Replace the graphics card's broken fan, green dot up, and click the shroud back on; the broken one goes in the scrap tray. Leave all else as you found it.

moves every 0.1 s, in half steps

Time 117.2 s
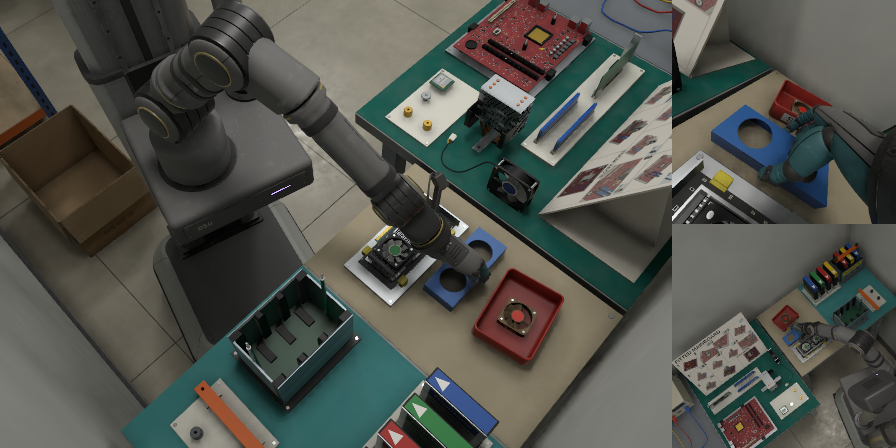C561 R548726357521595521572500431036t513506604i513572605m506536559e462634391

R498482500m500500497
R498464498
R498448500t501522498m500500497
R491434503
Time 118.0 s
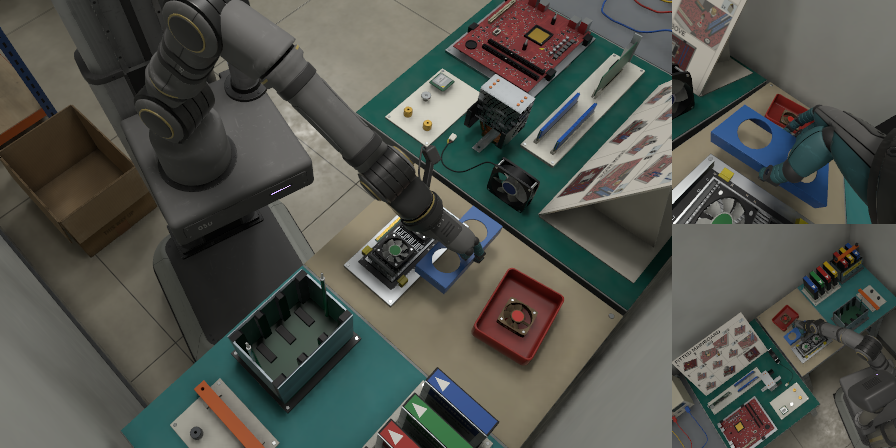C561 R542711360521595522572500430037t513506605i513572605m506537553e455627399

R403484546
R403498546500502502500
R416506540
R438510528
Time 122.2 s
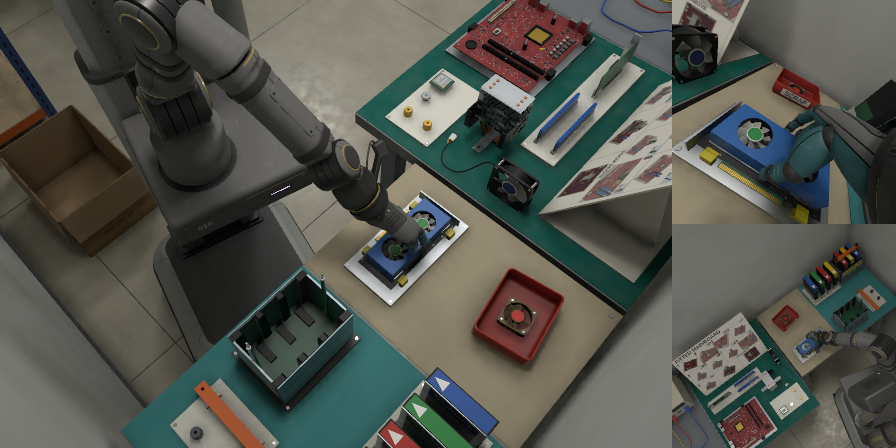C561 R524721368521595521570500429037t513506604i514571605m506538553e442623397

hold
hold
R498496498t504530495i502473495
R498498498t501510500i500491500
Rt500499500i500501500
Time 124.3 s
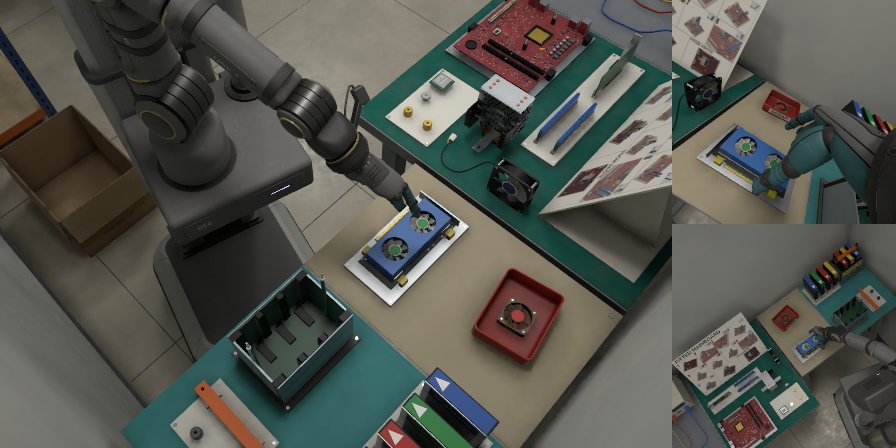C561 R516694372521595522570500429056t513493604i513586605m506537562e423619414

hold
hold
hold
hold
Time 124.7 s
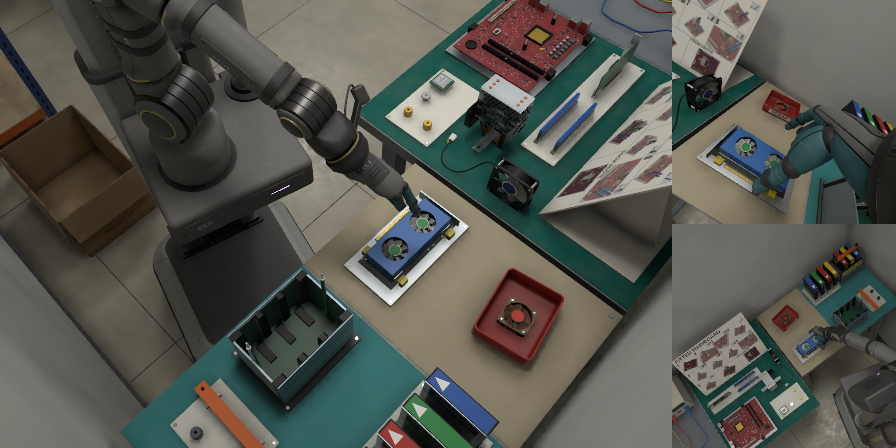C561 R516693372521595522570501429056t513493604i513586605m506537562e423619415

hold
hold
hold
hold
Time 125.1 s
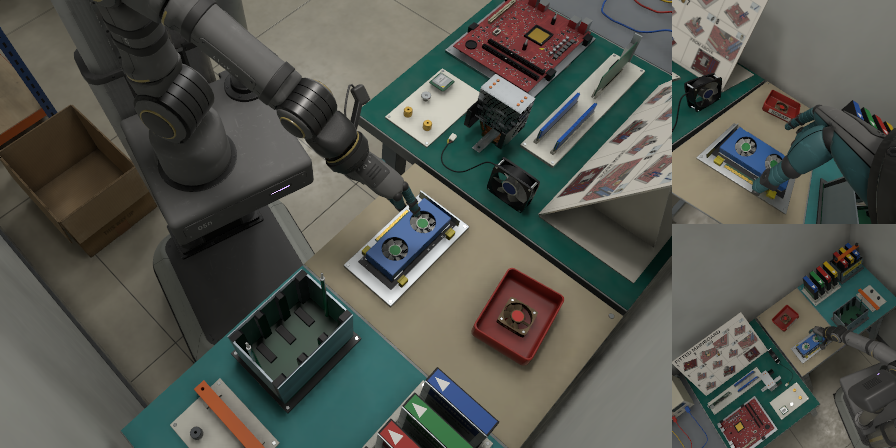C561 R516693372521595522570501429056t513493604i513586605m506537562e423619415

done
